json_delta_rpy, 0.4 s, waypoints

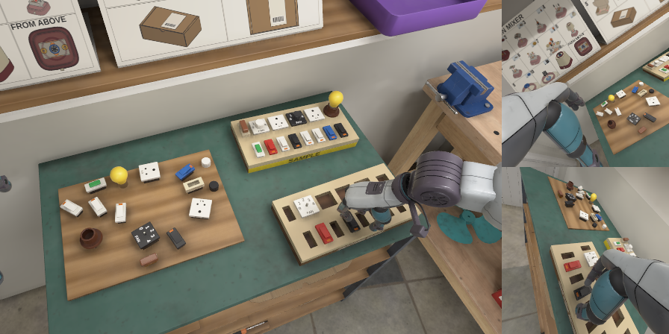R 553 -336 96, -11 -18 -98, 75 63 -20, 25, tips 21 27 153, 22 90 154, 9 54 92. L 610 330 412, 0 0 -100, -100 0 0, 119, tips 22 14 152, 30 -130 154, 6 -130 154. Base. Camera 311 92 862, 52 -24 -82, -35 -94 5

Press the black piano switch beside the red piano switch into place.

{"right": {"position": {"x": -9.8, "y": -2.9, "z": 0.1}, "rotation": {"roll": 2.5, "pitch": 0.8, "yaw": -28.3}, "thumb": {"thumb_x": 0.3, "thumb_y": 0.4, "thumb_z": 0.8}, "index": {"index_x": 0.3, "index_y": 0.8, "index_z": 0.3}, "middle": {"middle_x": 0.0, "middle_y": 0.1, "middle_z": 0.2}}, "left": {"position": {"x": 0.1, "y": 0.1, "z": -0.3}}, "base": {"forward": 0.1, "left": -0.1, "turn_left": 0.0}}
